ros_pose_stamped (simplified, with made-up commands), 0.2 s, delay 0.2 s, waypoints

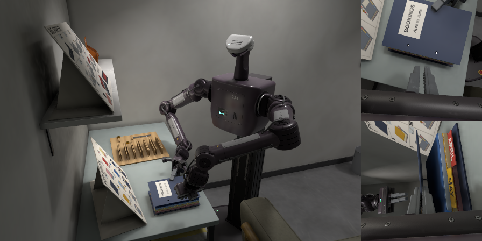R 449 -89 70, 84 53 -13, -7 -13 -99, 3. L 532 82 120, -15 -50 -85, -96 29 0, 7. Base. Camera 1115 687 834, -63 -67 -40, -73 69 0
right_pose: {position: {x: 0.4491, y: -0.0894, z: 0.0703}, orientation: {x: -0.671, y: 0.336, z: -0.339, w: 0.568}}
right_gripper: {position: 0.0026}
left_pose: {position: {x: 0.5316, y: 0.0816, z: 0.1204}, orientation: {x: 0.572, y: -0.773, z: 0.163, w: 0.220}}
left_gripper: {position: 0.0073}
base: {forward: 0.0000, left: 0.0000, turn_left: 0.000}

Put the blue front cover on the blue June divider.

right_pose: {position: {x: 0.4491, y: -0.0894, z: 0.0563}, orientation: {x: -0.671, y: 0.337, z: -0.339, w: 0.567}}
right_gripper: {position: 0.0003}
left_pose: {position: {x: 0.5316, y: 0.0812, z: 0.1207}, orientation: {x: 0.575, y: -0.769, z: 0.166, w: 0.223}}
left_gripper: {position: 0.0086}
base: {forward: -0.0001, left: -0.0001, turn_left: 0.000}
